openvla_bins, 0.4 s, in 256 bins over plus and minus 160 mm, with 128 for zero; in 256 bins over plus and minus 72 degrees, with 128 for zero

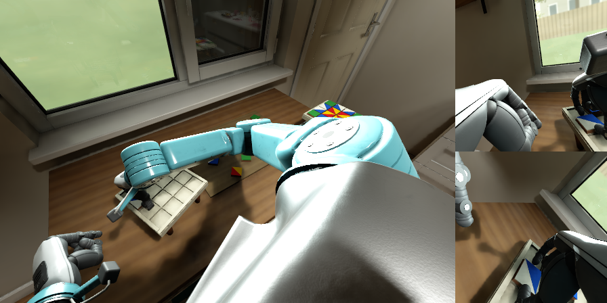R -241 135 493, 1 73 68, -83 -38 41, 25, tips 17 19 107, 17 73 108, 6 44 63. L -281 181 384, 1 6 100, 89 46 -4, 0, tips 21 -44 80, 18 -47 124, 6 -43 74. Base. Head -57 47. Camera 1339, 0 -69 -73

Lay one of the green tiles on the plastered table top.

128 109 109 128 128 128 70 127 127 128 127 131 128 128 127 134 128 128 128 128 128 128 0 128 128 128 128 128 128 128 128 128 128 128 128 128 128
